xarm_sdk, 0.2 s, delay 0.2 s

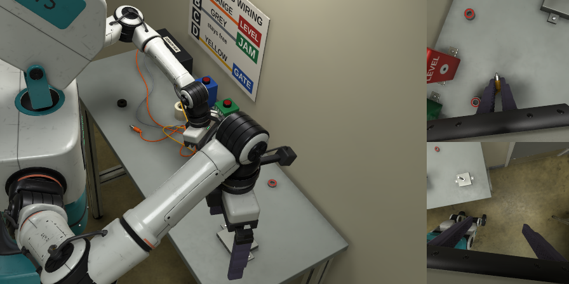R 384 -386 1273, 0 0 -100, 0 -100 0, 128. L 500 139 876, 19 -17 -97, -66 -75 0, 14. Base. Camera 181 -892 2062, 21 67 -71, 97 -22 8
right.set_servo_cartesian([383.6, -385.5, 1272.5, -179.9, -0.1, 0.0])
right.set_gripper_position(850)
left.set_servo_cartesian([500.1, 138.6, 876.5, -179.9, -14.8, -41.6])
left.set_gripper_position(90)
base.move(0.0, 0.0, 0.0)

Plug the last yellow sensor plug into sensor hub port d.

right.set_servo_cartesian([383.5, -385.5, 1272.5, -179.9, -0.1, 0.0])
left.set_servo_cartesian([500.0, 138.7, 897.9, -179.9, -14.9, -41.5])
left.set_gripper_position(0)
